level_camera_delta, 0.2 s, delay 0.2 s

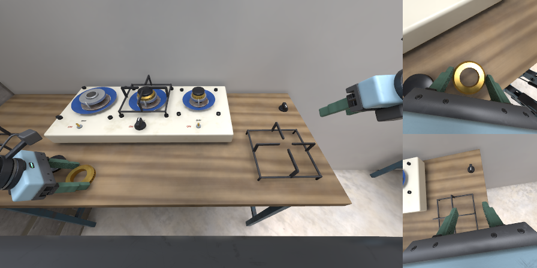R 325 242 259, -3 87 49, 100 -1 8, 56. L -348 402 166, 34 88 33, 70 0 -71, 74. Base. Head 0 52. Camera 419, 0 79 62, 100 0 0

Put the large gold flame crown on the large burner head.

R500500500 L495453530500490501486 B500500500 E501500
